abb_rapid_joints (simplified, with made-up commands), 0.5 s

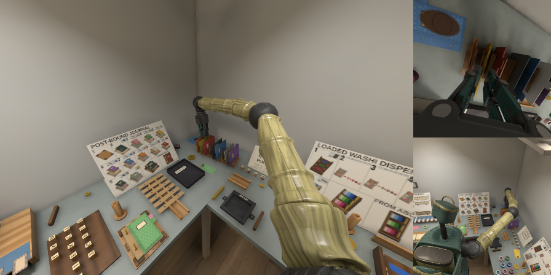R joints 108 37 58 54 -69 -92 -104, 925 -468 147, -16 -8 -98, -89 -43 18, 17. Torso joints 560. Base. Head -29 30. Camera 129 -44 634, 76 -42 -50, -49 -87 0
MoveAbsJ [108.1,37.2,58.1,54.4,-68.9,-92.5,-104.1], v10, fine, tool0;
g_MoveTo 16.6;
Set_torso [560.4];
Set_base [0.0,0.0,0.0];
Set_head [-29.0,29.9];

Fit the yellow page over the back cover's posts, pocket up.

MoveAbsJ [106.7,38.2,57.7,56.1,-69.4,-90.2,-103.4], v80, fine, tool0;
